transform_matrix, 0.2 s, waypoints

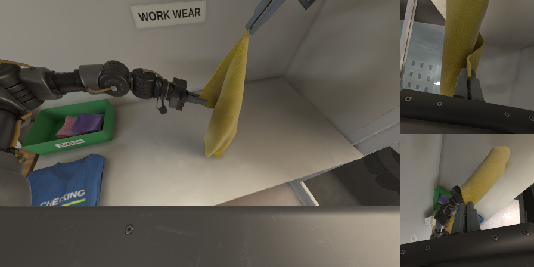R 478 -116 560, 20 45 -87, -52 -70 -48, 3. L 504 -11 322, 3 -93 -37, 100 3 0, 4. Base. Head 0 56. Camera 122 0 669, 56 0 -83, 0 -100 0
right matrix: 0.832 -0.520 0.195 0.478 -0.546 -0.705 0.452 -0.116 -0.097 -0.483 -0.870 0.560; gripper: 0.003
left matrix: -0.011 1.000 0.028 0.504 0.372 0.031 -0.928 -0.011 -0.928 0.000 -0.372 0.322; gripper: 0.004
base: 0.000 0.000 0.000
head: -0.001 0.977

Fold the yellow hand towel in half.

right matrix: 0.903 -0.390 0.177 0.474 -0.427 -0.781 0.455 -0.118 -0.039 -0.487 -0.873 0.559; gripper: 0.006
left matrix: -0.015 0.999 0.036 0.497 0.428 0.039 -0.903 0.007 -0.904 0.002 -0.428 0.329; gripper: 0.005
